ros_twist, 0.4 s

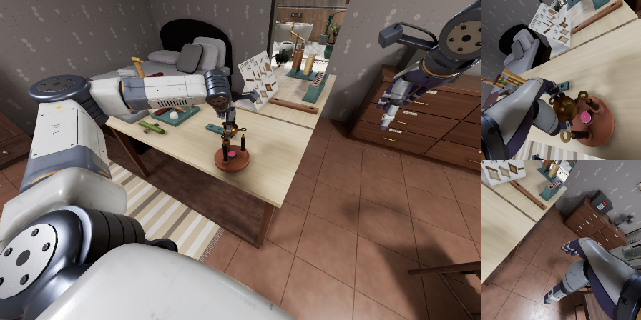R 636 -92 342, 0 0 -100, 100 0 0, 96, tips 15 -12 123, 21 106 124, 4 106 125, -13 107 122, -28 104 102. L 568 349 190, 1 0 -100, -90 -44 -1, 49, tips 15 -13 125, 24 -78 125, 6 -77 125, -10 -42 56, -22 -41 51. Camera 120 41 560, 60 35 -72, 50 -86 0

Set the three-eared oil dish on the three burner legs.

right_twist: {linear: {x: 0.000, y: 0.000, z: 0.000}, angular: {x: 0.00, y: 0.00, z: 0.00}}
right_gripper: {position: 0.096}
right_thumb: {thumb_x: 0.000, thumb_y: 0.000, thumb_z: 0.000}
right_index: {index_x: 0.000, index_y: 0.000, index_z: 0.000}
right_middle: {middle_x: 0.000, middle_y: 0.000, middle_z: 0.000}
right_ring: {ring_x: 0.000, ring_y: 0.000, ring_z: 0.000}
right_little: {little_x: 0.000, little_y: 0.000, little_z: 0.000}
left_twist: {linear: {x: 0.000, y: 0.000, z: -0.010}, angular: {x: 0.00, y: 0.00, z: 0.00}}
left_gripper: {position: 0.034}
left_thumb: {thumb_x: 0.000, thumb_y: 0.000, thumb_z: 0.000}
left_index: {index_x: 0.000, index_y: 0.000, index_z: 0.000}
left_middle: {middle_x: 0.000, middle_y: 0.000, middle_z: 0.000}
left_ring: {ring_x: 0.000, ring_y: 0.000, ring_z: 0.000}
left_little: {little_x: 0.000, little_y: 0.000, little_z: 0.000}
